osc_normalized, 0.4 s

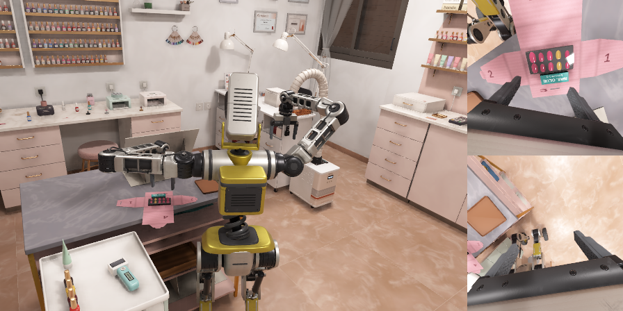R 378 -272 317, 0 0 -100, 0 -100 0, 110. L 302 335 75, 0 0 -100, 29 96 0, 93. Base. Camera -1159 191 898, 91 -13 -41, -11 -99 6

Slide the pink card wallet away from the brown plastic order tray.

[0.000, 0.000, 0.000, 0.000, 0.000, 0.000, -1.00, -0.045, -0.191, -0.017, 0.006, 0.001, -0.841, -0.82, 0.000, 0.000, 0.000]
